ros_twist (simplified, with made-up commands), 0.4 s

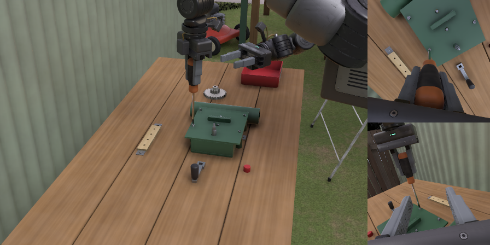R 500 -125 192, 40 92 0, 92 -40 0, 54. L 514 72 207, 2 3 -100, -89 46 -1, 29. Base. Camera -101 1060 721, 48 -73 -49, -84 -54 -1

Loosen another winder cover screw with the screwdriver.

right_twist: {linear: {x: 0.000, y: 0.000, z: 0.000}, angular: {x: 0.00, y: 0.00, z: 0.00}}
right_gripper: {position: 0.054}
left_twist: {linear: {x: 0.001, y: -0.001, z: -0.018}, angular: {x: 0.00, y: 0.00, z: -0.55}}
left_gripper: {position: 0.000}
cmd_vel: {linear: {x: 0.000, y: 0.000}, angular: {z: 0.000}}
